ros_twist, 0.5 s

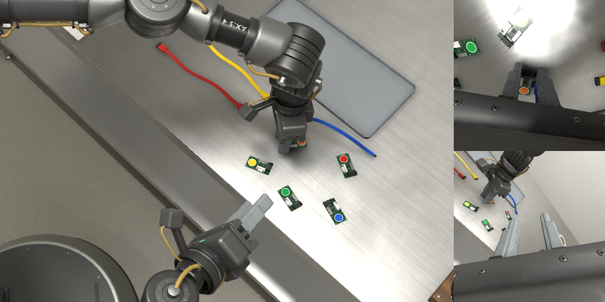R 550 -56 1071, 68 67 -30, 51 -15 85, 34. L 653 163 826, -6 -13 -99, 2 99 -13, 24. Camera 452 -386 1980, 7 43 -90, 99 -15 0

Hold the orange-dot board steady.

right_twist: {linear: {x: 0.000, y: 0.000, z: 0.000}, angular: {x: 0.00, y: 0.00, z: 0.00}}
right_gripper: {position: 0.034}
left_twist: {linear: {x: -0.005, y: 0.007, z: -0.009}, angular: {x: 0.13, y: -0.15, z: -0.64}}
left_gripper: {position: 0.015}
